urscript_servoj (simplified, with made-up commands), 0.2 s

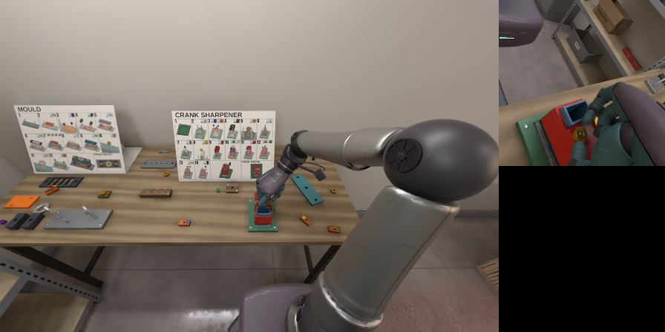R joints 29 25 34 104 22 79 -132, 387 88 872, -3 9 -100, -61 79 9, 13, tips 17 27 106, 17 66 108, 7 44 69, -10 41 61, -22 40 55. Torso joints 528. Base. Head 0 45. Camera 23 153 1417, 71 0 -71, 0 -100 0
servoj([0.5083, 0.4279, 0.5980, 1.8132, 0.3913, 1.3832, -2.2969])
rq_move(221)
set_thumb([0.017, 0.027, 0.106])
set_index([0.017, 0.066, 0.108])
set_middle([0.007, 0.044, 0.069])
set_ring([-0.010, 0.041, 0.061])
set_little([-0.022, 0.040, 0.055])
set_torso([0.528])
set_base([0.000, 0.000, 0.0000])
set_head([0.0015, 0.7820])

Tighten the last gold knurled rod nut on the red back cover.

servoj([0.3983, 0.5386, 0.6890, 1.6859, 0.0938, 1.5927, -2.5897])
rq_move(220)
set_thumb([0.017, 0.026, 0.107])
set_index([0.017, 0.067, 0.107])
set_middle([0.007, 0.044, 0.073])
set_ring([-0.010, 0.040, 0.064])
set_little([-0.022, 0.040, 0.057])
